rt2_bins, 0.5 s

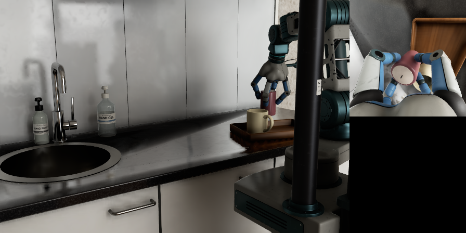R 517 -282 1026, 32 -12 -94, -49 83 -27, 56, tips 0 -37 157, 35 0 157, 0 38 157, -38 0 157. Camera -636 831 1286, 84 -50 -20, -51 -86 -2

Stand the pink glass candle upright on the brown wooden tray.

0 81 107 108 127 128 118 190 128 128 128 128 128 128 128 128 128 128 128 128
